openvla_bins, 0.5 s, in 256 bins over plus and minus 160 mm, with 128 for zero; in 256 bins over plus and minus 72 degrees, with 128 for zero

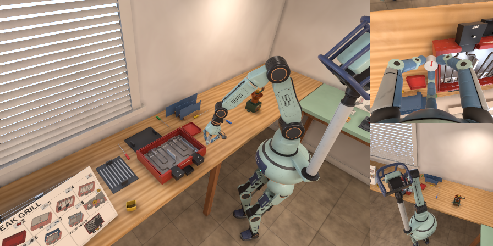R 147 112 1409, -21 74 64, -97 -7 -24, 25, tips 0 -21 145, 17 9 145, -17 10 145. Base. Camera 1103, 4 -77 -64

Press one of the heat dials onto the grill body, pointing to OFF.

85 163 66 130 121 103 18 128 128 128 128 128 128 128 128 128 128 128 128
